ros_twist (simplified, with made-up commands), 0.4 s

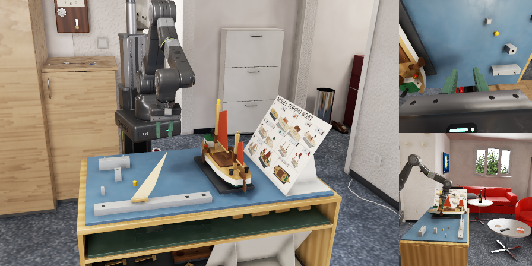R 563 -149 202, -22 5 -97, -23 -97 0, 33. Base. Camera 1787 -701 713, -81 47 -35, 49 87 3

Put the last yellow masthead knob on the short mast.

twist: {linear: {x: 0.000, y: -0.203, z: -0.181}, angular: {x: 0.01, y: -0.02, z: -0.04}}
gripper: {position: 0.033}
cmd_vel: {linear: {x: 0.000, y: 0.000}, angular: {z: 0.000}}
